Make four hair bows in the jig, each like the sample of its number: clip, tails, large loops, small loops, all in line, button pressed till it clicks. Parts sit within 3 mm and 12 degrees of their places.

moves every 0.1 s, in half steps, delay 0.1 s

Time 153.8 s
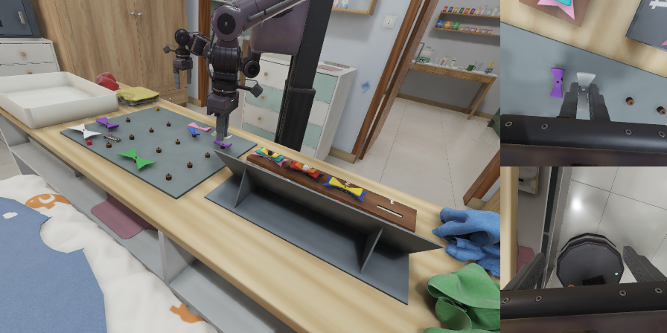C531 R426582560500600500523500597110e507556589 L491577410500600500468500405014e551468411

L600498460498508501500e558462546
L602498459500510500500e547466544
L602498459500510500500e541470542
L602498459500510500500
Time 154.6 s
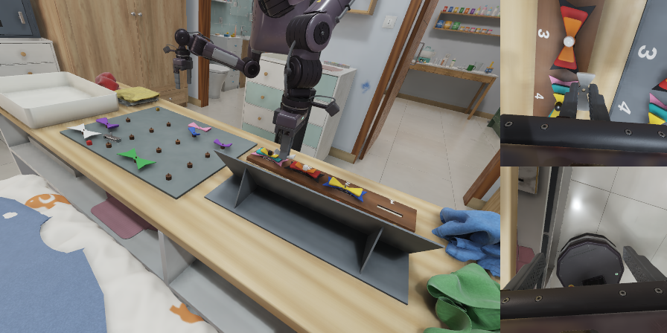C531 R426582560500600500523500597110e507556589 L535576392500600500455500411014e570453429

L602498459498510501500e461460491
L600502460500508500500e476486489
L598508461500508500500
L591512464
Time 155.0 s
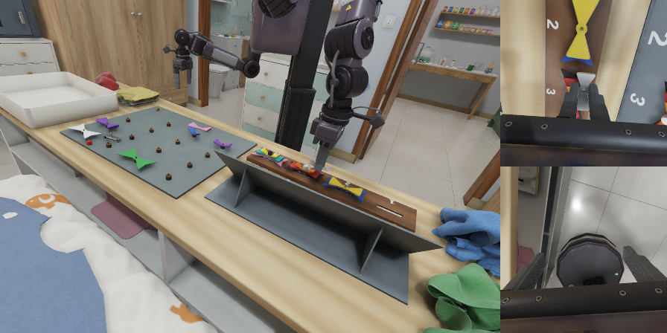C531 R426582560500600500523500597110e507556589 L557577382500600500449500414014e564446428

L578514469
L551510479
L530502488
L514500496
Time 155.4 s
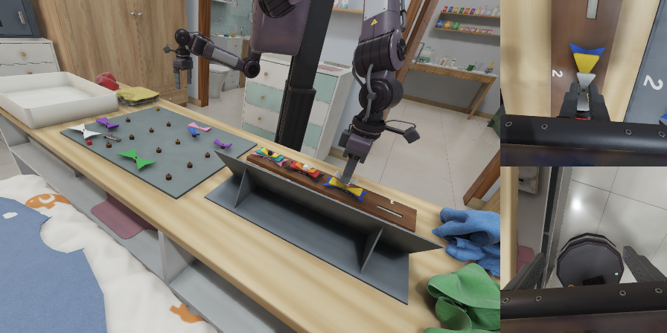C531 R426582560500600500523500597110e507556589 L572580376500600500447500415014e565451426

hold
L502498503
L502498503500502500500
hold
hold
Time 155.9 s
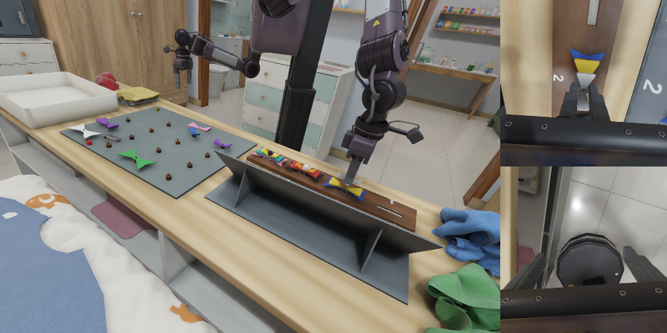C531 R426582560500600500523500597110e507556589 L573580376500600500447500415014e565451426

hold
hold
hold
L501500502
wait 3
L499504503
L499512503
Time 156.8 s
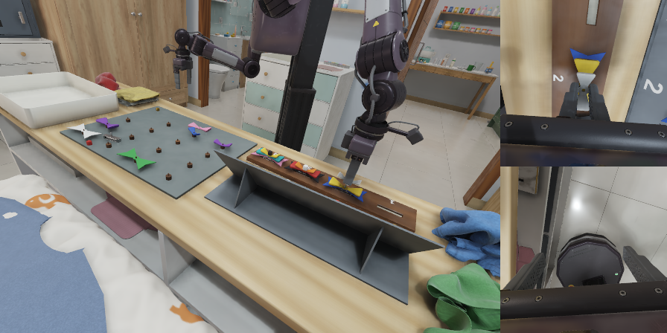C531 R426582560500600500523500597110e507556589 L573580376500600500447500415014e565451426

L501514502
L503512501
L503510501
L501510502
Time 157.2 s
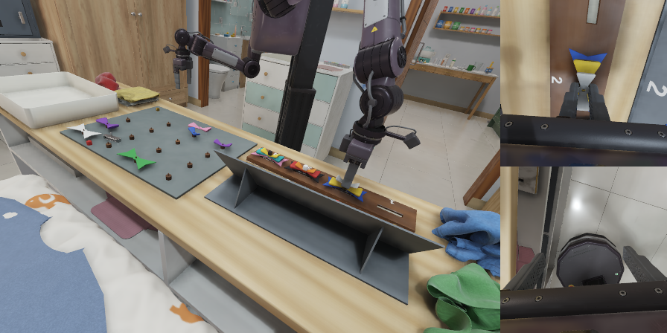C531 R426582560500600500523500597110e507556589 L573583376500600500447500415014e566453425

hold
hold
L501498502
hold
L501498502500500500511
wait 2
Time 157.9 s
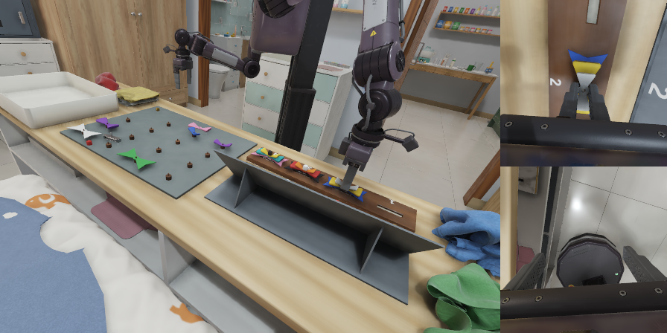C531 R426582560500600500523500597110e507556589 L573585376500600500447500415014e565454424

hold
hold
hold
L501496502
L501484502
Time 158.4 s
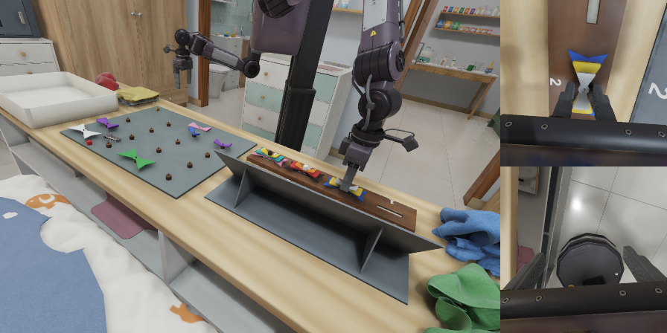C531 R426582560500600500523500597110e507556589 L572585376500600500447500415025e565454424

L498468504
L474462514
L443464527
L420478534
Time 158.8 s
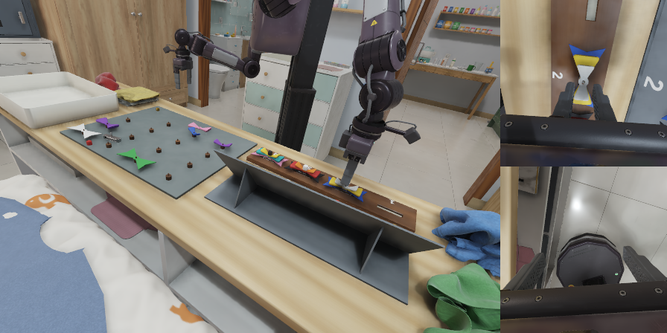C531 R426582560500600500523500597110e507556589 L572580376500600500447500415025e565450426

L408492537
L402500539
L403500541
L404500542e492504491
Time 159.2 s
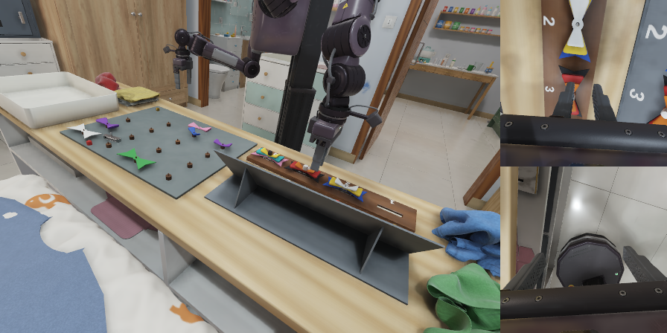C531 R426582560500600500523500597110e507556589 L553576383500600500447500415025e562445428

L402498543e491510487
L401498542e485512481
L402500539500502500500e478516473
L402500539e476522470
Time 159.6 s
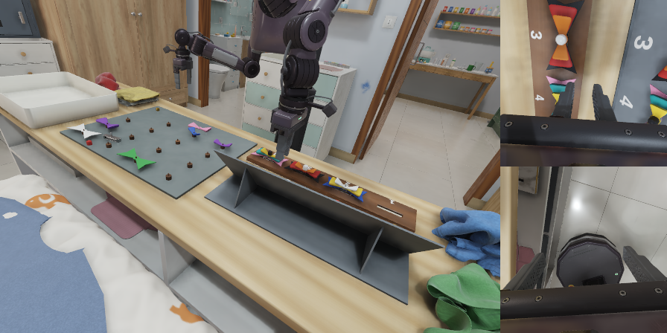C531 R426582560500600500523500597110e507556589 L528576393500600500447500415025e560446425

L402498539
L402498539
L402500536
L398500527
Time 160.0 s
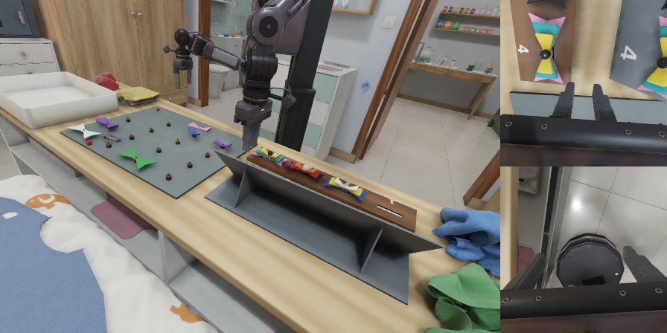C531 R426582560500600500523500597110e507556589 L506576401501600500446500416025e554451418

L396498516
L395498510
L396498507500502500500
L396498507
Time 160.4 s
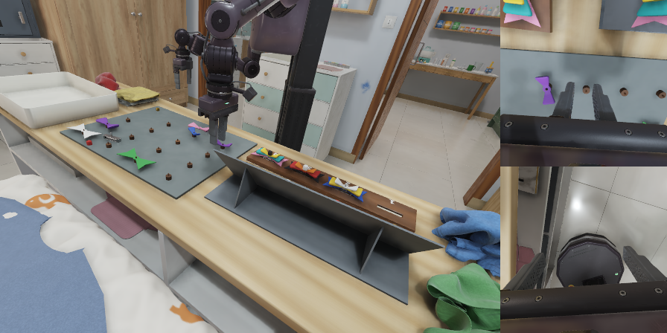C531 R426582560500600500523500597110e507556589 L486576405501600500446500416025e542462409

L395498510
L395498510
L396498507
L396498507
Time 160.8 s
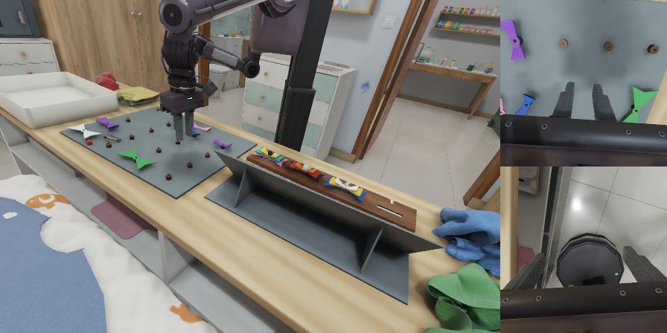C531 R426582560500600500523500597110e507556589 L459576406501600500445501416025e526476404

L396498507498502501500
L394498506e403556519
L396498504e400544528
L394498506e393528537
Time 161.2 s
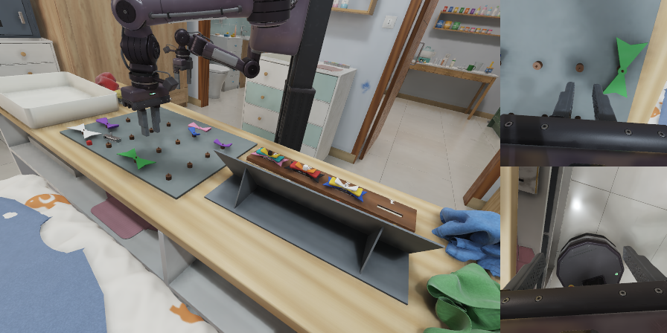C531 R426582560500600500523500597110e507556589 L439577407500600500445501417025e507491406

L397500506e391510545
L396498504e391496555
L398498503e384488571
L414496503e395484577
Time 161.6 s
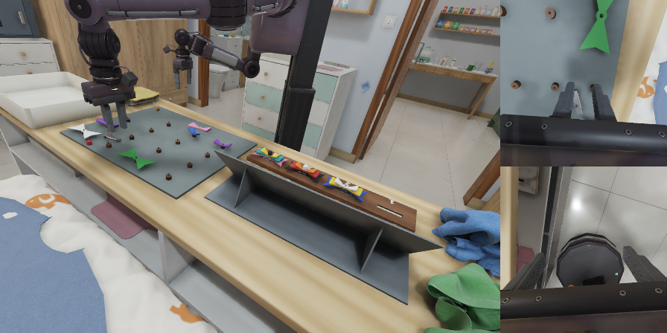C531 R426582560500600500523500597110e507556589 L415577408501600500445501417025e483494415

L435496501e408488580
L454506503500500500500e417496593
L469506503e422500602
L476490499498500504500e447504584
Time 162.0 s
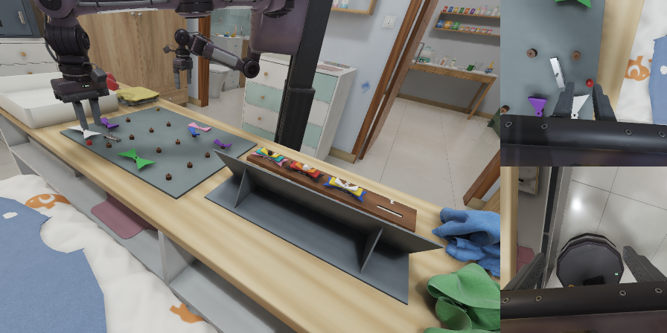C531 R426582560500600500523500597110e507556590 L397578409502600501445502417025e463491433

L487482499e474504545
hold
L507498500498500501500
hold
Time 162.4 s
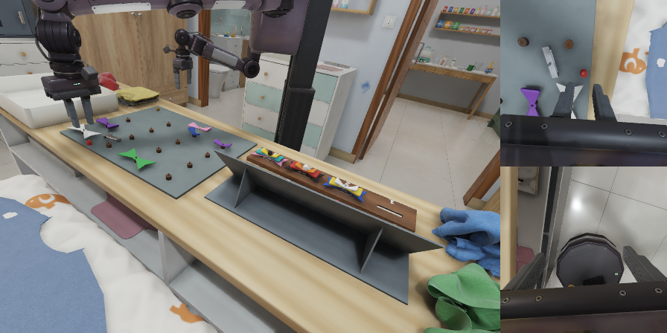C531 R426582560500600500523500597110e507556590 L392576408500600500444500417025e456491444

hold
hold
L509508506
L509522504
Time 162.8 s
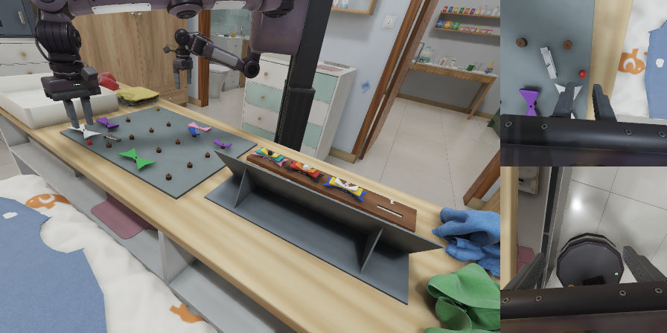C531 R426582560500600500523500597110e507556590 L392577408500600500444500417025e456491443

L508538502
L506546501
L505542504e502520506
L506532506e502516503
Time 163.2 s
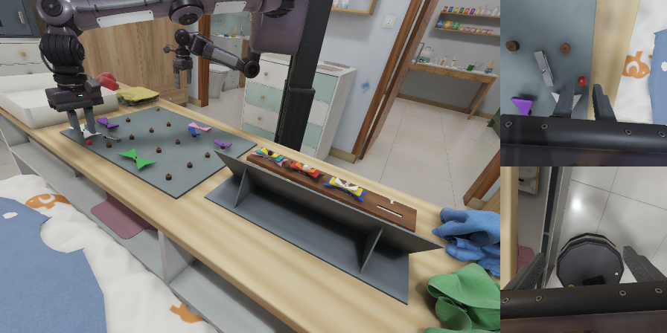C531 R426582560500600500523500597110e507556589 L393585407500600500444500417025e456496445

L507520503e501512502
L505512504e501508502
hold
hold
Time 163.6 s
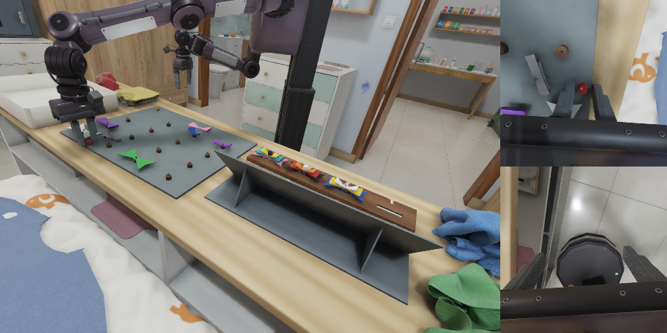C531 R426582560500600500523500597110e507556589 L393591408500600500444500417025e456498445

hold
L507496503500500500482
hold
hold
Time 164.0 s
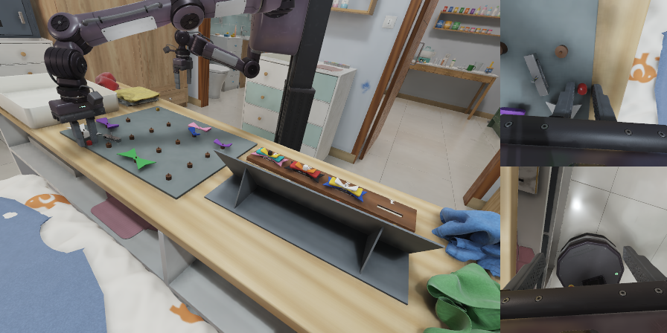C531 R426582560500600500523500597110e507556589 L393591408500600500444500417025e456498445

hold
hold
hold
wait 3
L507482503
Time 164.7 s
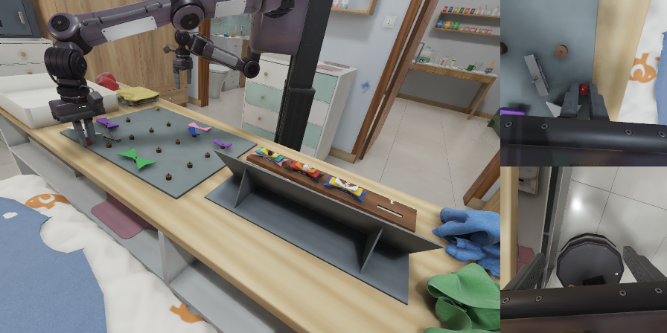C531 R426582560500600500523500597110e507556589 L393591408500600500444500417013e456498445

L507466503
L514440503
L525424506
L549442502
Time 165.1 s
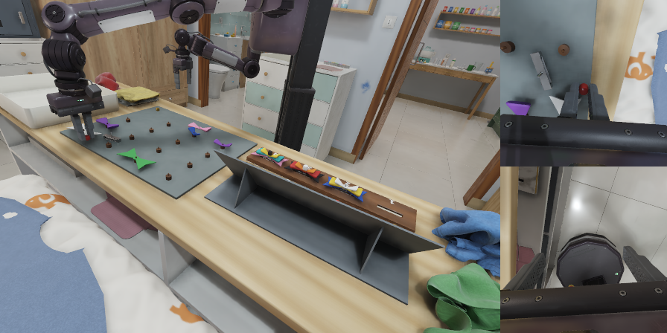C531 R426582560500600500523500597110e507556589 L393584408500600500444500417013e458492440

L570476503
L579492502
L590496504
L606498503
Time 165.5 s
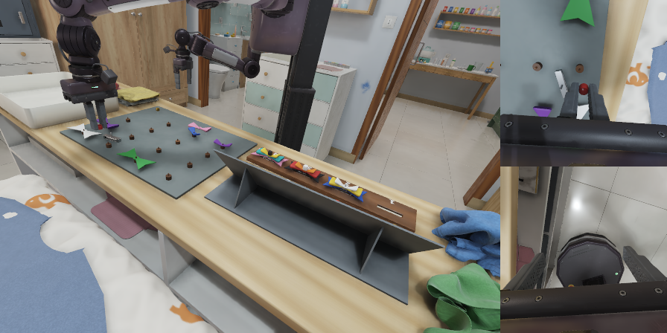C531 R426582560500600500523500597110e507556589 L406577407500600500444500417013e475484420

L615498502
L614498501
L613498499
L612498500
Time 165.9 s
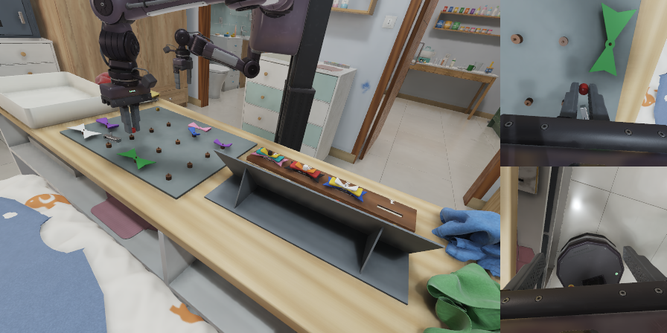C531 R426582560500600500523500597110e507556589 L429576407500600500444499417013e499483407

L612500500
L612500497
L612498497
L612498497e602496511
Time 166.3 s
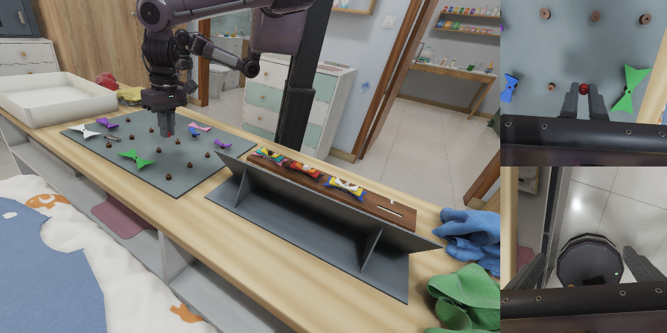C531 R426582560500600500523500597110e507556589 L454577406500600500444500417013e523482404

L614498496e604498519
L611498496e604498526
L611500496e594484535
L610500494e587466540
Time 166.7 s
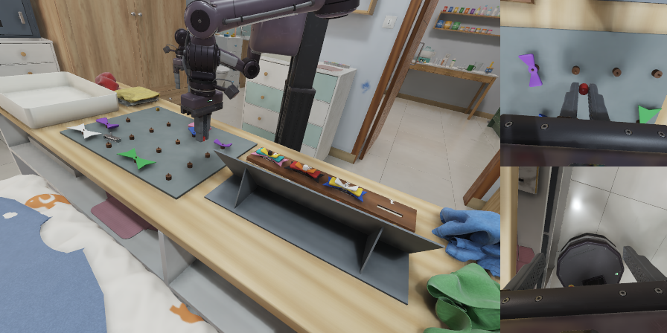C531 R426582560500600500523500597110e507556589 L478576405500600500444500417013e547481408

L611498488e582466547
L610498482e579474554
L609498473e571480556
L606498466e560476554
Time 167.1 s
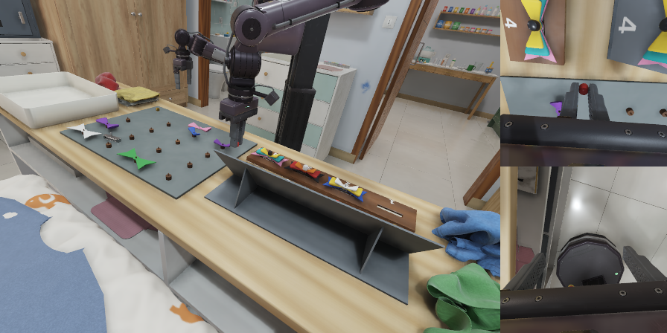C531 R426583560500600500523500597110e507556589 L502577403500600500444500417013e566475419

L604498462e548476550
L604498462e531464542
L604500462e512438530
L604500462e492428517
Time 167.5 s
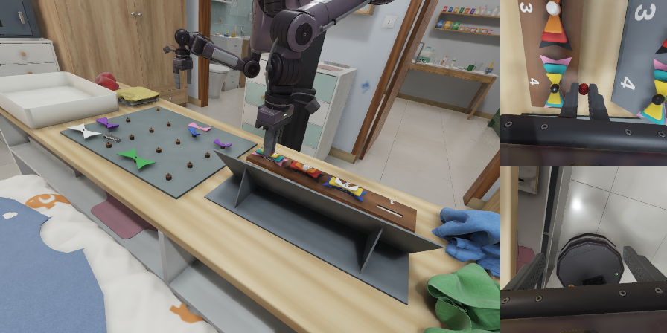C531 R426582560500600500523500597110e507556589 L525577394500600500444500417013e577469430

L605498459e482430509
L603498461e471440499
L603502461e464452488
L601506462e461468480
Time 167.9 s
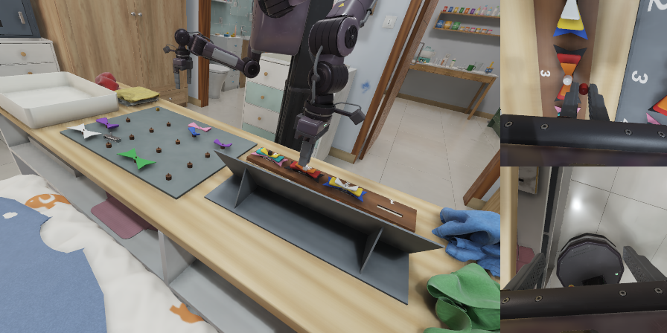C531 R426582560500600500523500597110e507556589 L548577386500600500444500417013e574454432

L594508466e472490478
L581510470e489510483
L556508481e499514491
L534504490
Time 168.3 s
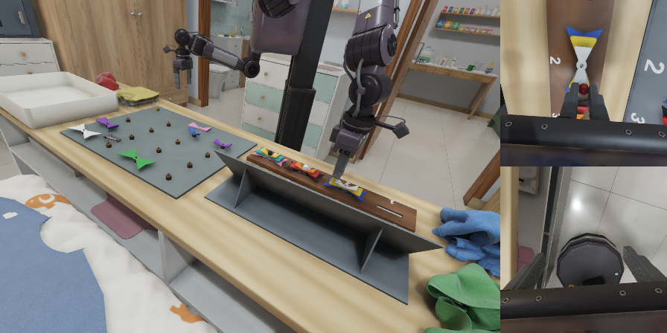C531 R426582560500600500523500597110e507556589 L568579378500600500444500417013e568451428

L517500496
hold
hold
hold
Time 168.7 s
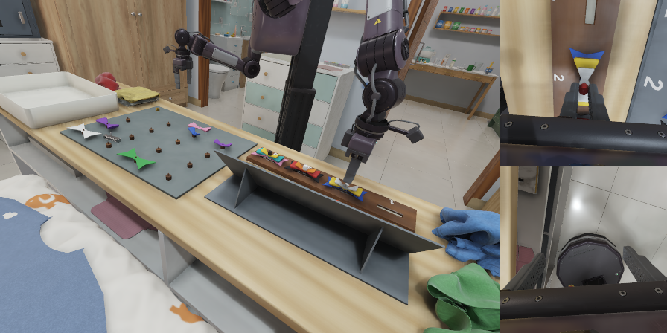C531 R426582560500600500523500597110e507556589 L573579376500600500444500417013e568452428

L498506501
L498512501
L501514502
L504512502
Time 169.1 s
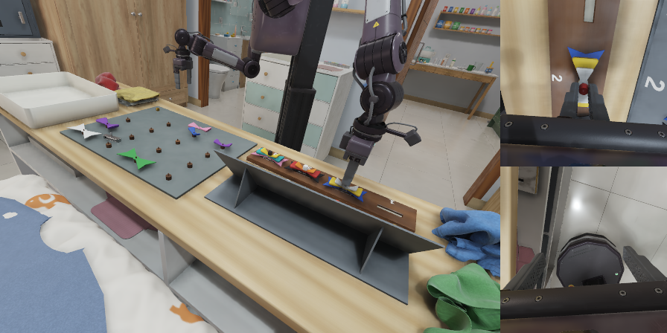C531 R426582560500600500523500597110e507556589 L572581376500600500444500417013e568453427

hold
L501500502
hold
hold
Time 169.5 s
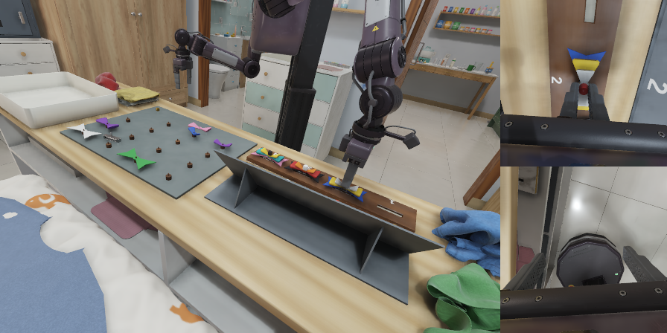C531 R426582560500600500523500597110e507556589 L572583376500600500444500417013e568454426

L501502502
L501508502
L501510502
L501510502
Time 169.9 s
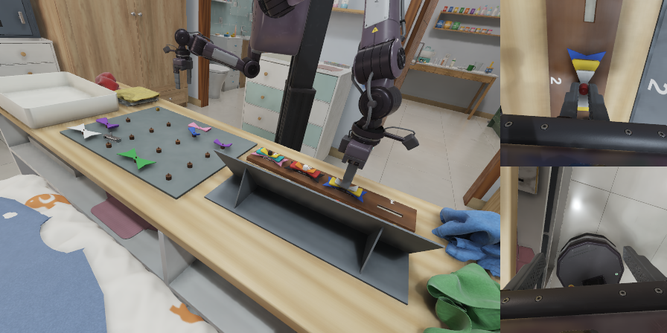C531 R426582560500600500523500597110e507556589 L572584376500600500444500417013e568455426

hold
hold
hold
L501504502
L501500502
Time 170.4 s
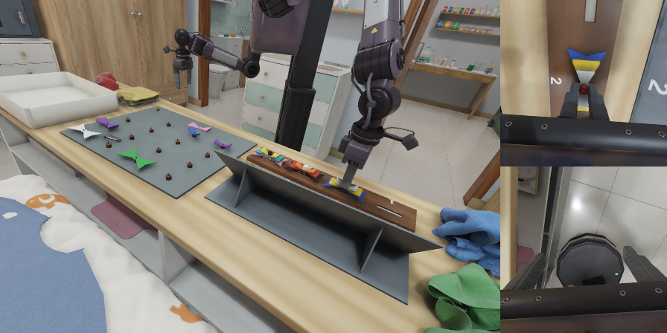C531 R426582560500600500523500597110e507556589 L572584376500600500444500417013e568455426

L501496502
L501492502
hold
hold
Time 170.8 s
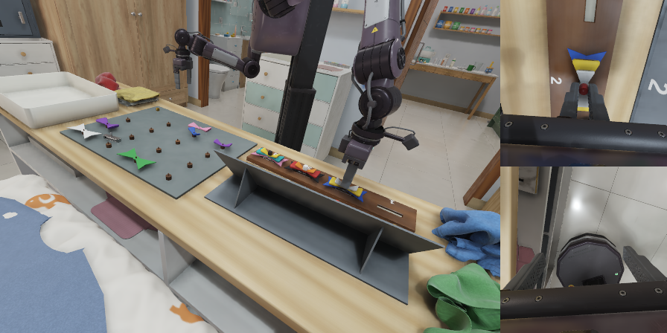C531 R426582560500600500523500597110e507556589 L572583376500600500444500417013e568455426

hold
hold
L501502502
L501504502500500500512
hold
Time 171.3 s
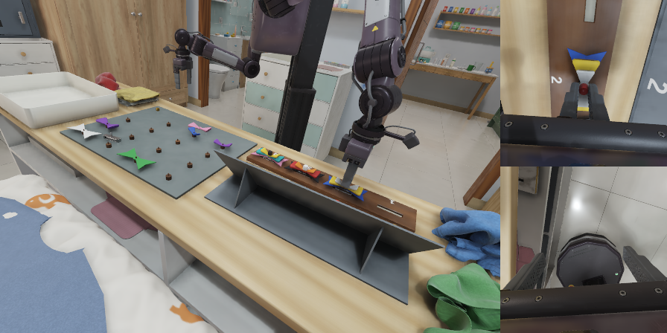C531 R426582560500600500523500597110e507556589 L572583376500600500444500417013e568455426

hold
hold
L501496502
L502484503
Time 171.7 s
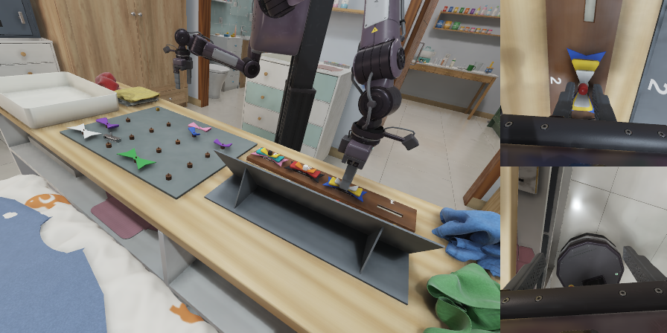C531 R426582560500600500523500597110e507556589 L572583376500600500444500417025e568455426

L496470505
L467466516498498501500
L437472528498496501500
L417484537500496500500e478470500
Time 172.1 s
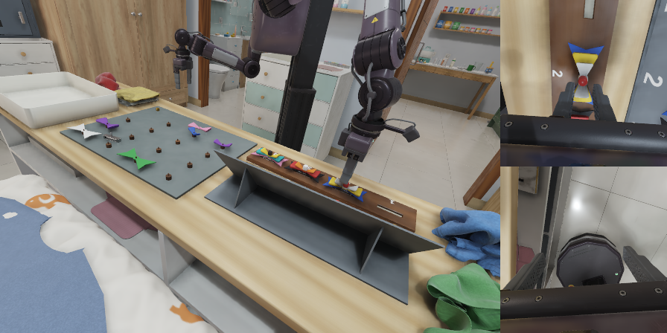C531 R426582560500600500523500597110e507556589 L571579376500600500445500417025e568450428

L406494539500494500500e473476491
L400500540500494500500
L401500542501494502500
L404498542501494502500
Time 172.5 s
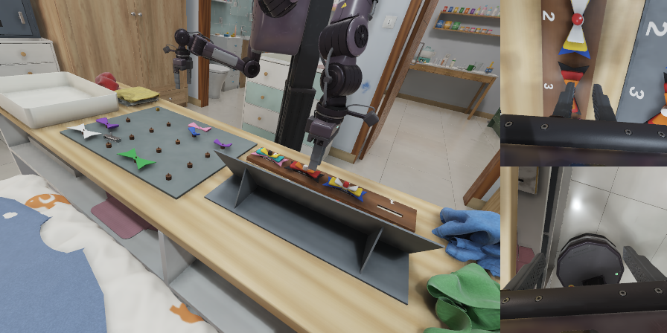C531 R426582560500600500523500597110e507555589 L549576385500600499448500414025e564445428

L403498541500496500500
L403500541500496500500
L403500541500494500500e483524473
L403500541501494502500
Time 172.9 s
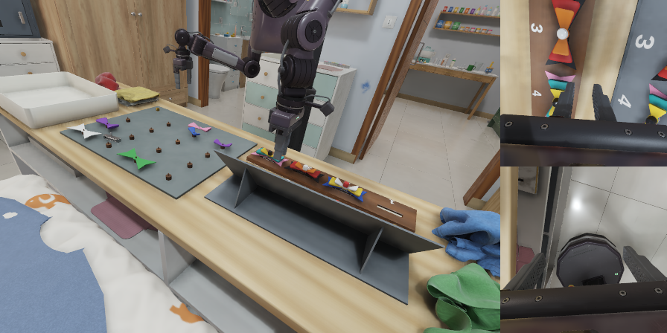C531 R426582560500600500523500597110e507555589 L527576394500600499452500412025e560447425

L402498539501494502500
L403498538
L401498535500496500500
L398500529500494500500
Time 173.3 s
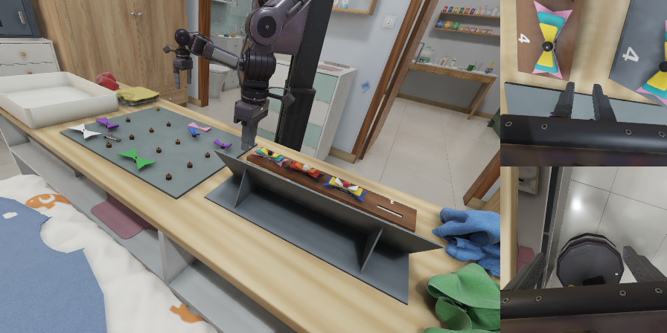C531 R426582560500600500523500597110e507555589 L505576402500600500455500411025e555453417

L396500523500494500500
L397498521500494500500
L397498521500494500500
L399498519500494500500
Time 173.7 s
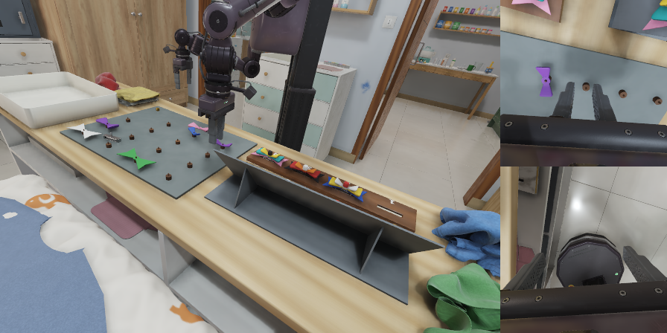C531 R426582560500600500523500597110e507555589 L482577407500600500459500409025e542463409

L396498519
L396498519498496501500
L396498519498494501500
L398498518500494500500
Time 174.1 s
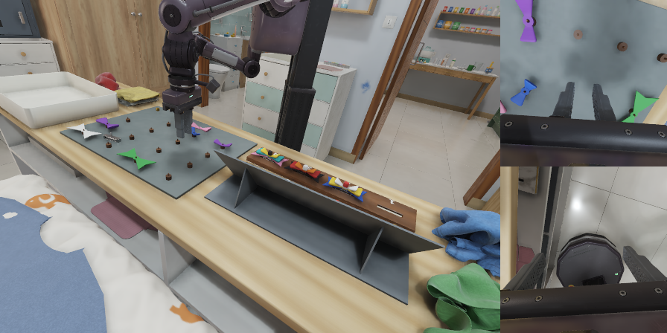C531 R426582560500600500523500597110e507555589 L459577411500600500463500407025e525477404

L398498518500494500500
L398498518498494501500e406550520
L398498518498494501500e401532527
L396496516e397516535
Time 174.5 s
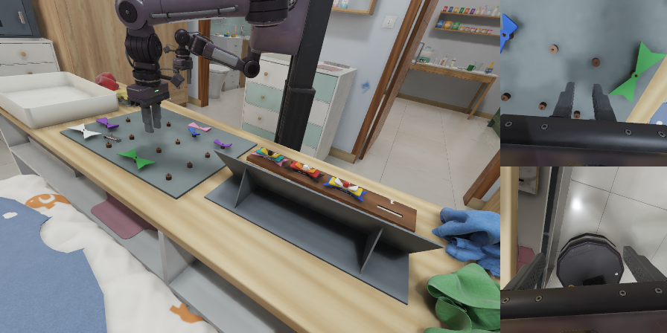C531 R426582560500600500523500597110e507556589 L435577414501600500467500405025e506491406

L399498517500496500500e395502543
L407498514e404490547
L424496511e420488546
L448496507e444490538
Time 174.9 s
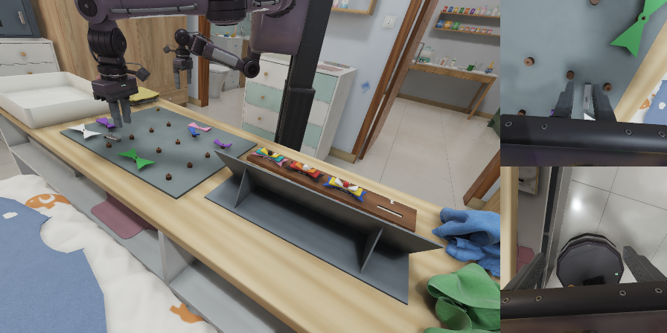C531 R426582560500600500523500597110e507556589 L413577417501600501470501405025e484492415

L470498505e465494527
L488498503e484498515
L499496503498500501500e490500506
hold
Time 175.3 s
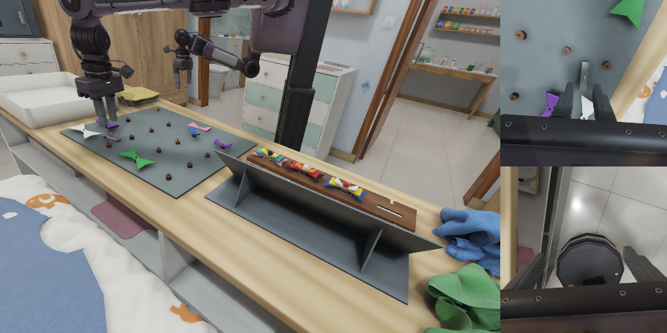C531 R426582560500600500523500597110e507556590 L405577418501600500470501405025e476490420

hold
hold
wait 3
L504498502
hold
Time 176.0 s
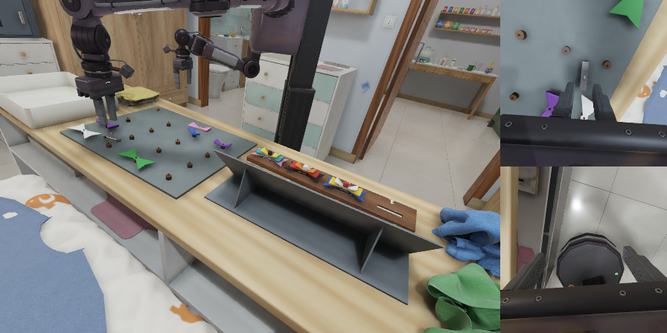C531 R426582560500600500523500597110e507556589 L405576418500600500470500405025e476490420

L503498501
hold
L504504502
L504514502
